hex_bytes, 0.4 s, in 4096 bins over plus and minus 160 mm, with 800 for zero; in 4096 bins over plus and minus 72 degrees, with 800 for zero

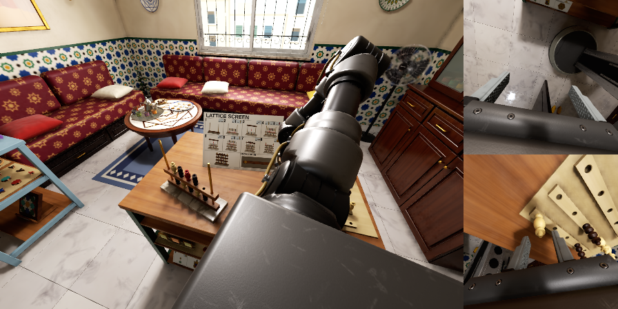R 256 571 396, 22 94 -26, 76 0 65, 40. L -329 364 -8, 0 100 0, 96 0 -27, 110. Base. Head -62 40. Camera 1443, 0 64 77, 100 0 0

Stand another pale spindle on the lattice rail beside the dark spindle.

8A97FE9B9800800800A25800800800800800800000800800800800800
